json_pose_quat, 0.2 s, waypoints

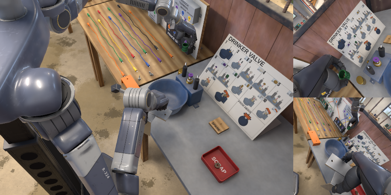R 365 -65 233, 0 0 -100, 71 71 0, 83, tips 16 -2 125, 24 96 126, 6 96 126, -10 43 56, -22 42 51. L 626 278 228, 0 1 -100, -99 16 0, 24, tips 15 -26 124, 24 -64 125, 6 -66 126, -10 -42 56, -22 -42 51. Base. Camera 215 -581 978, 15 61 -78, 97 -25 -1
{"right": {"position": [0.365, -0.065, 0.233], "rotation": [0.001, -0.383, -0.924, -0.001], "gripper": 0.083, "thumb": [0.016, -0.002, 0.125], "index": [0.024, 0.096, 0.126], "middle": [0.006, 0.096, 0.126], "ring": [-0.010, 0.043, 0.056], "little": [-0.022, 0.042, 0.051]}, "left": {"position": [0.626, 0.278, 0.228], "rotation": [0.002, -0.649, 0.761, 0.002], "gripper": 0.024, "thumb": [0.015, -0.026, 0.124], "index": [0.024, -0.064, 0.125], "middle": [0.006, -0.066, 0.126], "ring": [-0.010, -0.042, 0.056], "little": [-0.022, -0.042, 0.051]}, "base": [0.000, 0.000, 0.000]}

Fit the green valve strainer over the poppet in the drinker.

{"right": {"position": [0.364, -0.065, 0.234], "gripper": 0.068, "thumb": [0.018, 0.037, 0.123], "index": [0.023, 0.076, 0.127], "middle": [0.006, 0.077, 0.124], "ring": [-0.010, 0.044, 0.055], "little": [-0.021, 0.041, 0.051]}, "left": {"position": [0.622, 0.224, 0.230], "rotation": [0.002, -0.615, 0.789, 0.002], "gripper": 0.009, "thumb": [0.016, -0.037, 0.122], "index": [0.023, -0.058, 0.124], "middle": [0.007, -0.060, 0.124], "ring": [-0.011, -0.043, 0.055]}}
